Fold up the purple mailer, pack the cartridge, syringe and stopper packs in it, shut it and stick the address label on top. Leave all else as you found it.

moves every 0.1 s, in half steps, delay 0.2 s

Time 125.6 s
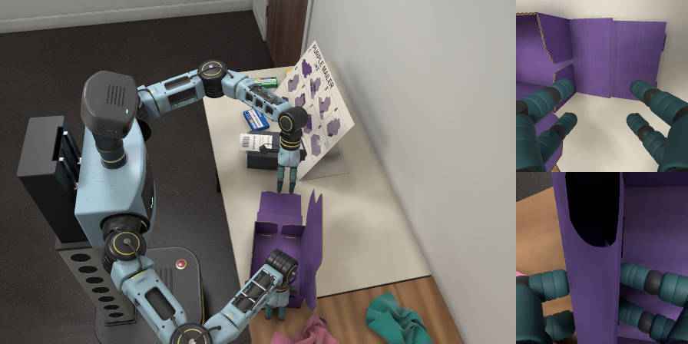C554 R525825366499599483509517598003t519499606i519518607m481519608r481499606e472763321 L533790455497594466509534593050t518533631i519467631m481467631r481533631e474745521

hold
Lt500502501i500498501m500498501r500502501
Lt500510502i500490502m500490502r500510502
Lt500521502i500479502m500478502r500521502
Lt500527500i500472500m500472500r500528500
Lt501524498i500475498m500475498r500525498
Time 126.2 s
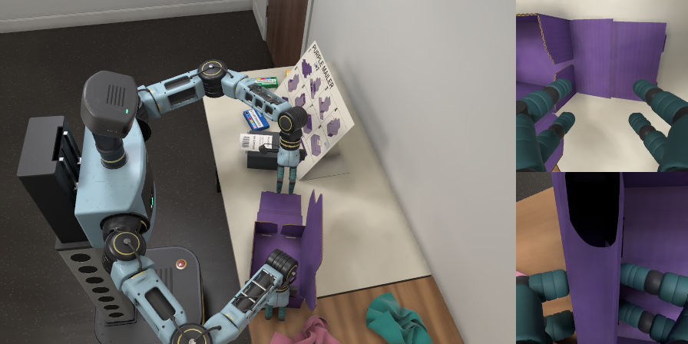C554 R525825366499599483509517598003t519499606i519518607m481519607r481499606e472763321 L533790455497594466509534593060t518539633i519462632m481462632r481538632e474744521

hold
hold
hold
hold
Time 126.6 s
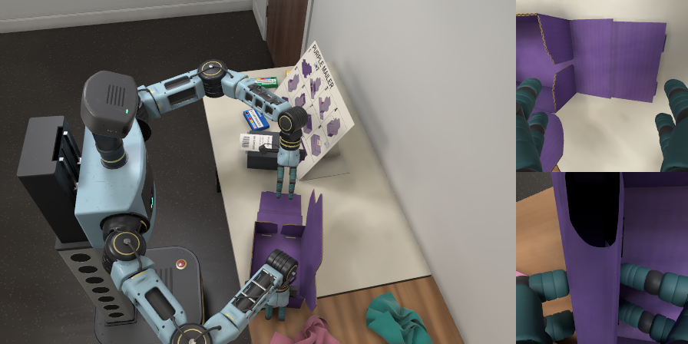C554 R525825366499599483509517598003t519499606i519518607m481519607r481499606e472763321 L533790455497594466509534593112t519565632i519436632m481436632r481564631e474744521

L498504499t500488500i500512500m500512500r500488500
L499508502503500499500m500512500
L498518504504500500500i500511500m500511500r500488500
L499524506507500499500t500490499i500510499m500510499r500489499
L499530506507500499500t500490499i500511499m500511499r500489498
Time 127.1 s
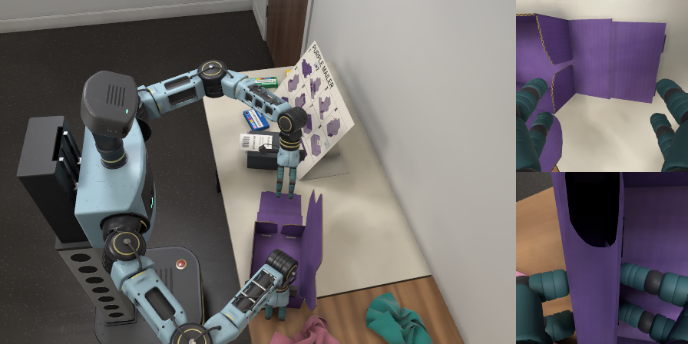C554 R525825366499599483509517598003t519499606i519518607m481519607r481499606e472763321 L533791455497594466509534594095t519556632i519444632m481444632r481556631e474745521

L499530506507500499500t500489496i500511495m500511495r500489493
L498532508507498499500t500488488i500512488m500512488r500486486
L498534508509498500500t500483482i500517482m500517482r500484483
L498534508509498500500t500488491i500511494m500511494r500491495e502504496
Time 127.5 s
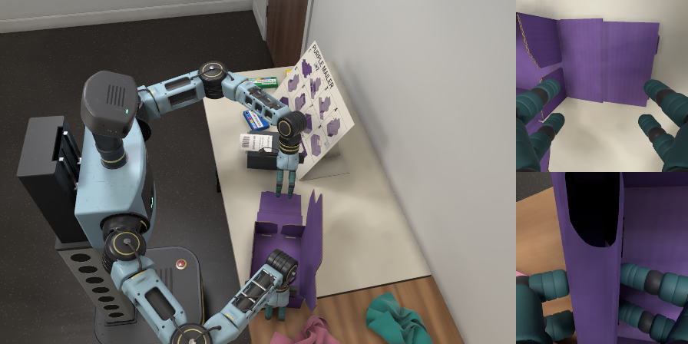C554 R525825366499599483509517598003t519499606i519518607m481519607r481499606e472763321 L533796456498595470509530595071t519544629i519456629m481456629r481543628e474746521

L498534508509500500500t500492498i500515496m500516496r500486496e503502495
L498532508509500500500t500497496i500504494m500504494r500496495
L498532508507500499500t500494496i500509495m500509495r500490495
L498532508507500499500t500500495i500498495m500497495r500502496
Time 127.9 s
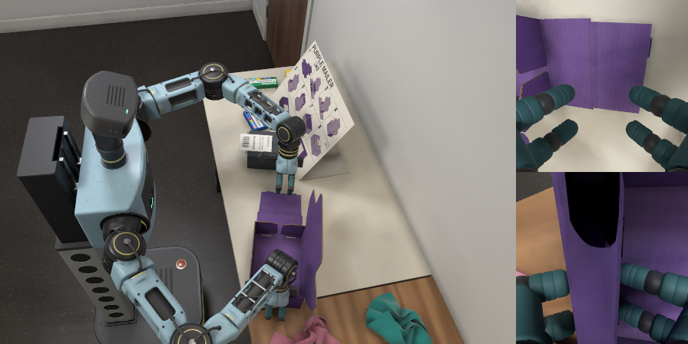C554 R525825366499599483509517598003t519499606i519518607m481519607r481499606e472763321 L532802458498597475508526596041t519529618i519472619m481472619r481528618e474747521

L498534508507500499500t500497498i500505497m500505497r500494496
L498534508509500500500t500491494i500514491m500514491r500486490
L499532506509498500500t500498499i500502498m500502498r500498498
L499532506509498500500t500504501i500493501m500494501r500507502
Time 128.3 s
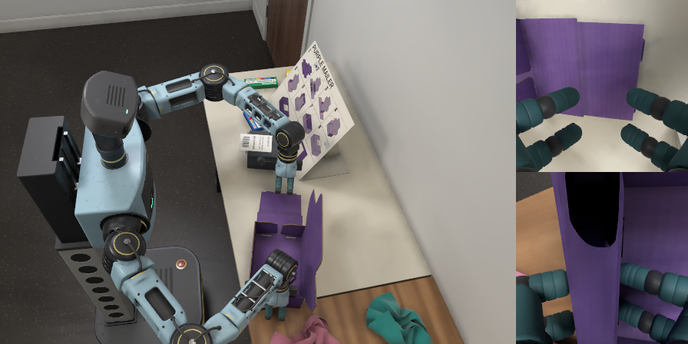C554 R525825366499599483509517598003t519499606i519518607m481519607r481499606e472763321 L532808460498598479508521597029t519524612i519478612m481478612r481521611e475749520

L498534508510498498500i500489503m500489503
L498534508508500497500t500505501
L498532508508500497500r500504501
L498532508507500499500
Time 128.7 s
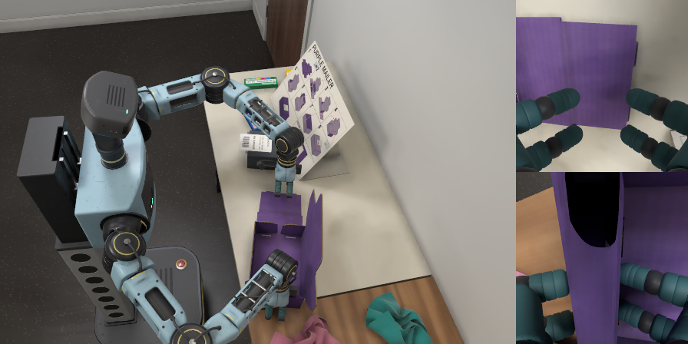C554 R525825366499599483509517598003t519499606i519518607m481519607r481499606e472763321 L532813461498599484507517598037t519527612i519474612m481474612r481525612e475750519

L496532507509500500500
L498532508509500500500
L499530506507500499500
Re503506504 L499524506e504502493
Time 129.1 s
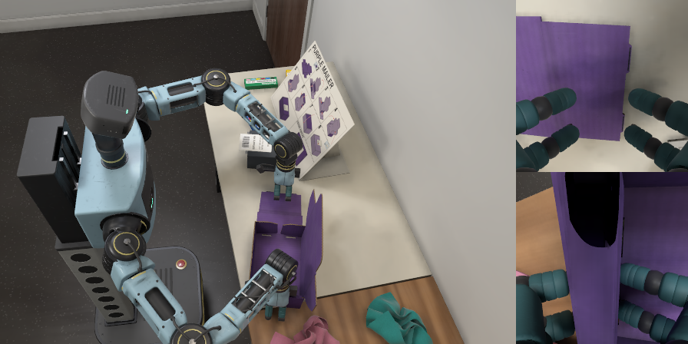C554 R525825366499599483509517598003t519499606i519518607m481519607r481499606e472763321 L532818463499599488508512599040t519528612i519472612m481472612r481528612e475752519

L498518504504498500500
hold
hold
hold
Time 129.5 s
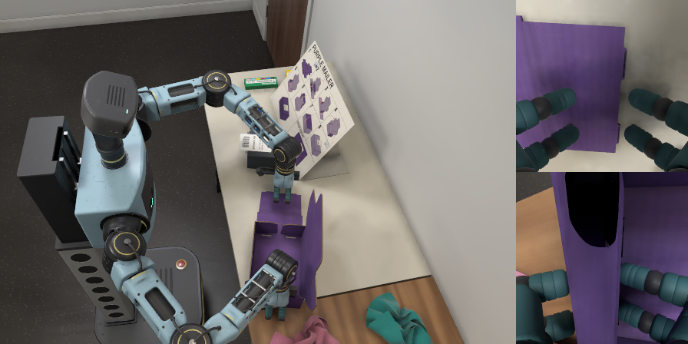C554 R525825366499599483509517598003t519499606i519518607m481519607r481499606e472763321 L532822464499600491507509599040t519528612i519472612m481472612r481528612e476752518

hold
L499506497
L499512497
L498518495501502498500
L499520493
L498516486
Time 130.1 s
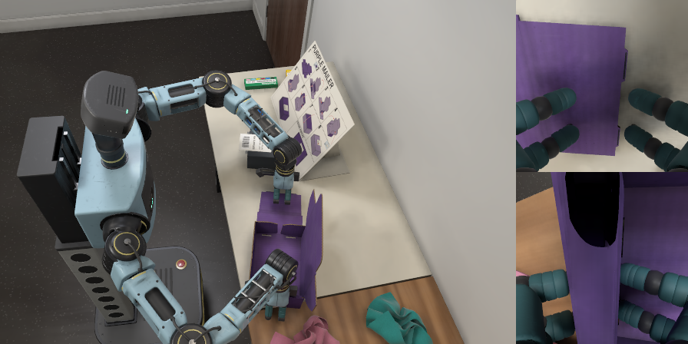C554 R525825366499599483509517598003t519499606i519518607m481519607r481499606e472763321 L532823464499600491507509599040t519528612i519472612m481472612r481528612e476753517

L497510483
L496506480
L496506480
L498504486497500501500t500501501
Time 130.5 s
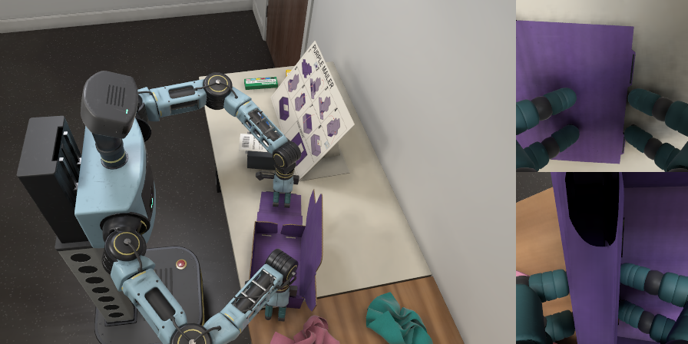C554 R525825366499599483509517598003t519499606i519518607m481519607r481499606e472763321 L532825462500600492508508599039t519528612i519472612m481472612r481528612e477754516

L497502488495500502500
L497498492488500501500
L498492495484500501500
L498486495477500502500
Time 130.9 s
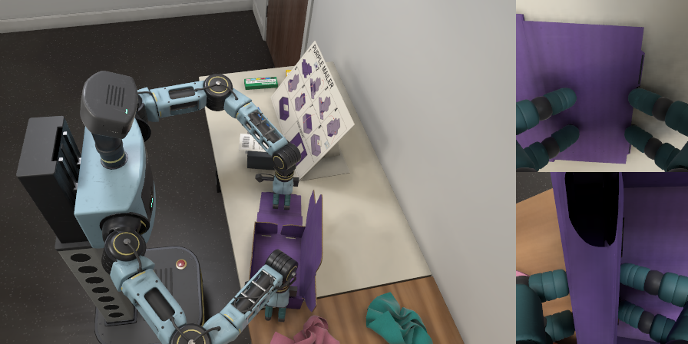C554 R525825366499599483509517598003t519499606i519518607m481519607r481499606e472763321 L532825460500600492508508599040t519528612i519472612m481472612r481528612e477754515

L499480493474500503500
L497472492470500503500
L498466490466500501500
L497462488461500503500t500498498r500498498
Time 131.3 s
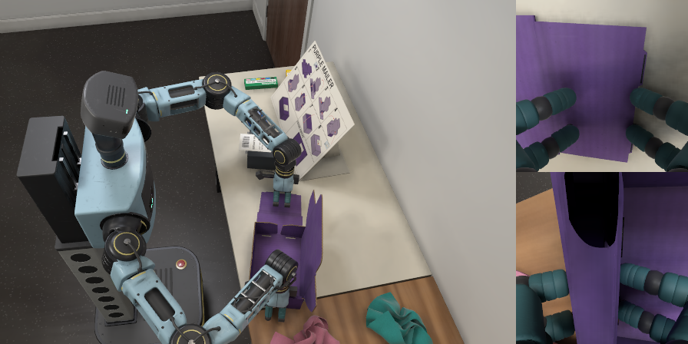C554 R525825366499599483509517598003t519499606i519518607m481519607r481499606e472763321 L532823460499598481508519598041t519530614i519472612m481472612r481529613e476755519

L498458486456500503500t500499499i500501499m500501499r500498499
L496454480451500505500t500496499i500505498m500505498r500494498
L496450476446500505500t500496499e479522530
L496448467445500504500
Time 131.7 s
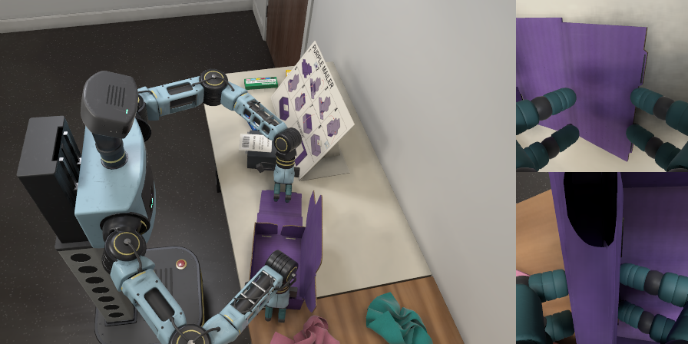C554 R525825366499599484509516598003t519498607i519518606m481519607r481499606e471763321 L532817459497591459507541591041t519530614i519473612m481473612r481530614e471758526

L494450462445500504500
L496460467456500503500t500495498r500494498
L496472485t500498500i500500501m500500501r500497499
L499492515497500501500t500501500i500498501m500498501
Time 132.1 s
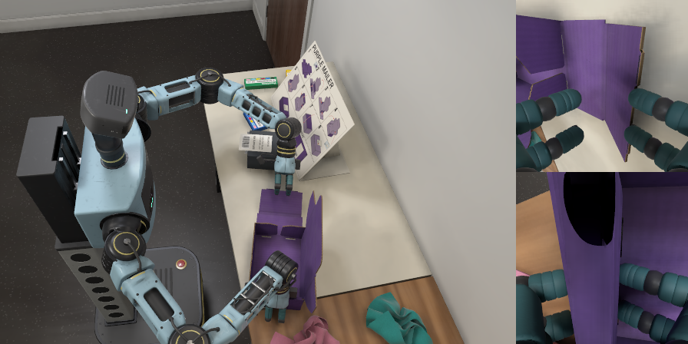C554 R525825365499599484509516598003t519498607i519518606m481518607r481499606e471763321 L531808455496578438506562578034t519527612i519477610m481477610r481527612e469761529

L503508544519500498500t500504501i500495502m500495502r500504501
L503518553528500498500t500503501
L503522544528500498500
L502516528519500498500r500502501
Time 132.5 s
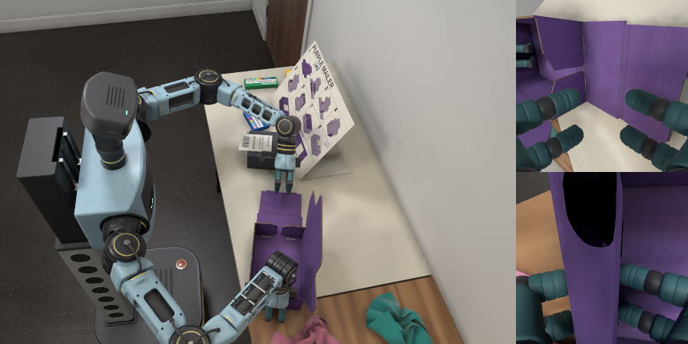C554 R525825365499599484509516598003t519498607i519518606m481519607r481499606e471763321 L531806456495574433506567574035t519526611i519475611m481475611r481524611e468762531

hold
hold
hold
hold
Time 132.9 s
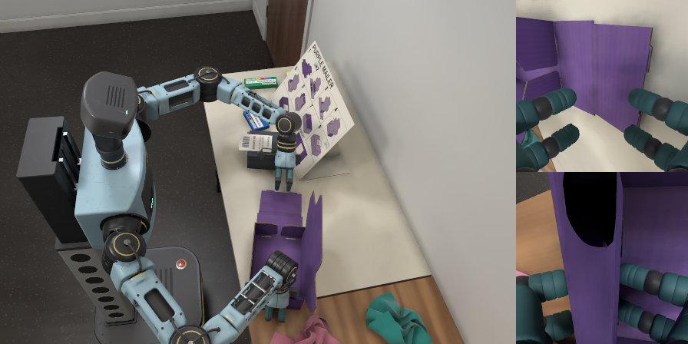C554 R525825365499599484509516598003t519498607i519518606m481519607r481499606e471763321 L532809462496582442506558581040t519528612i519472612m481472612r481528612e468760531

hold
hold
L499500502
L498500504
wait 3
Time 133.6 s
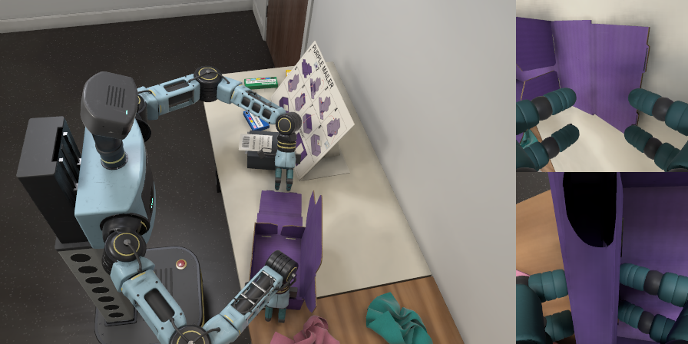C554 R525825366499599484509516598003t519498607i519518606m481519607r481499606e471763321 L532809462496582443506557582040t519528612i519472612m481472612r481528612e468760531

L499516506506500501500
L498534508509500500500
L497556505509500500500e507510490
L497564496504500500500
L498554481497500501500
